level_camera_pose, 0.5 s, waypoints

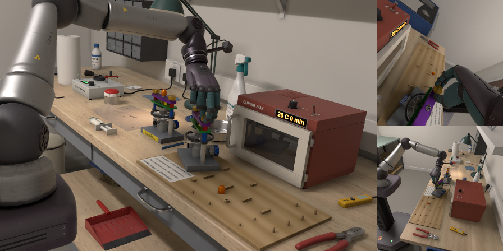R 66 295 996, 0 100 -1, 36 -1 -93, 18, tips 14 29 124, 24 61 126, 7 63 126, -10 43 56, -22 42 51. Base. Camera 456, 2 31 95, 100 -7 0
R517574499500600499536499407018t500500500i500500500m500500500r500500500l500500500 B500500500

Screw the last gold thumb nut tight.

R516574499500600499535499406032t501494500i499510500m500507500r500498505l500498505
